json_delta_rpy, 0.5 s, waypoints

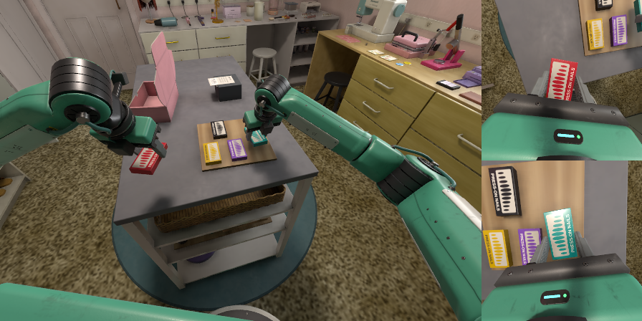R 691 23 852, 33 16 -93, 45 -89 1, 52. L 461 273 961, 38 -1 -92, 0 -100 1, 52. Base. Head 7 46. Camera 136 12 1297, 69 8 -72, 12 -99 0

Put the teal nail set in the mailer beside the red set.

{"right": {"position": {"x": -103.6, "y": -110.3, "z": 61.8}, "rotation": {"roll": 0.0, "pitch": 0.1, "yaw": -14.2}, "grip": 0.46}, "left": {"position": {"x": -0.4, "y": -0.2, "z": 0.2}, "grip": 0.46}, "base": {"forward": 0.1, "left": -0.1, "turn_left": 0.0}}
